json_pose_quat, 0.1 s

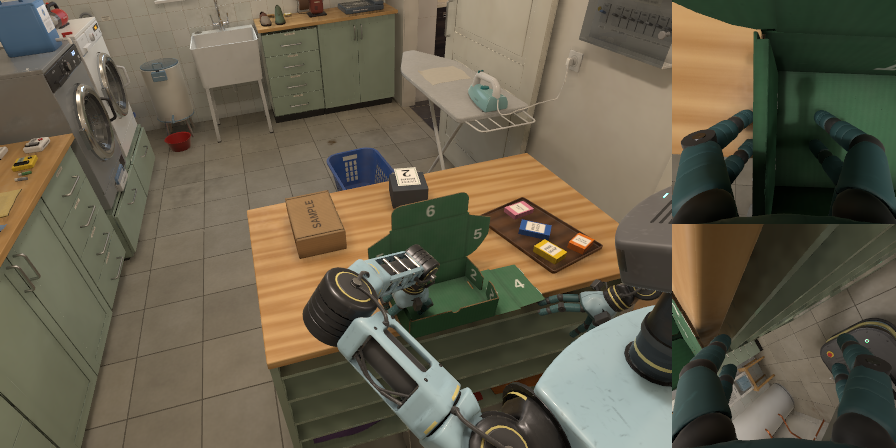R 345 -273 838, 40 55 -74, -56 -49 -67, 111, tips 19 -63 131, 19 64 131, -19 64 131, -19 -63 131. L 514 91 913, 28 -3 -96, -12 -99 0, 62, tips 19 39 131, 19 -39 131, -19 -39 131, -19 37 131. Base. Camera -93 470 1756, 74 -27 -62, -40 -91 -8
{"right": {"position": [0.345, -0.273, 0.838], "rotation": [0.354, -0.859, 0.360, -0.083], "gripper": 0.111, "thumb": [0.019, -0.063, 0.131], "index": [0.019, 0.064, 0.131], "middle": [-0.019, 0.064, 0.131], "ring": [-0.019, -0.063, 0.131]}, "left": {"position": [0.514, 0.091, 0.913], "rotation": [0.008, 0.988, -0.060, 0.145], "gripper": 0.062, "thumb": [0.019, 0.039, 0.131], "index": [0.019, -0.039, 0.131], "middle": [-0.019, -0.039, 0.131], "ring": [-0.019, 0.037, 0.131]}, "base": [0.000, 0.000, 0.000]}

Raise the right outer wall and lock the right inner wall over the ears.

{"right": {"position": [0.351, -0.264, 0.876], "rotation": [0.345, -0.865, 0.356, -0.077], "gripper": 0.104, "thumb": [0.019, -0.060, 0.131], "index": [0.019, 0.059, 0.131], "middle": [-0.019, 0.059, 0.131], "ring": [-0.019, -0.059, 0.131]}, "left": {"position": [0.514, 0.091, 0.904], "rotation": [-0.006, 0.987, -0.062, 0.147], "thumb": [0.019, 0.039, 0.132], "index": [0.019, -0.040, 0.131], "ring": [-0.019, 0.046, 0.133]}}
